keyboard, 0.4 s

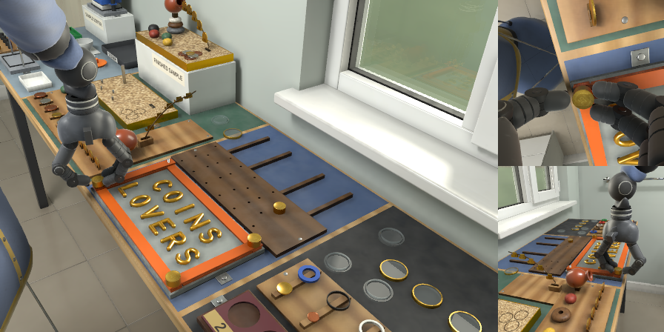R -315 603 845, 0 100 0, 94 0 33, 24, tips 0 -24 159, 15 22 160, -15 22 160. Base. Camera 623, 1 55 84, 100 -2 0

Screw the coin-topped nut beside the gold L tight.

> d1 w1 e4 x7 thumb 0 2 0 index 0 -3 0 middle 0 -1 0
